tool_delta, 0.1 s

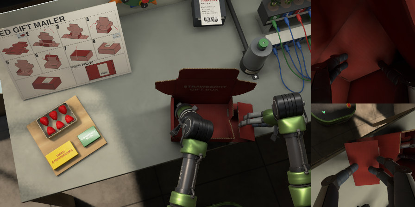R 337 1325 337, -52 86 3, -85 -52 6, 32, tips 0 -20 146, 12 40 150, -12 19 146. L 135 1346 361, 26 95 17, -66 4 75, 69, tips 0 44 145, 12 -43 146, -12 -43 147. Base. Camera 2168, 0 95 30, 100 0 0

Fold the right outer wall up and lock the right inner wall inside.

R502484499494500500493t500496500i500474494m500505501 L505498512502501499513t500508501i500491501m500499500 B500500500
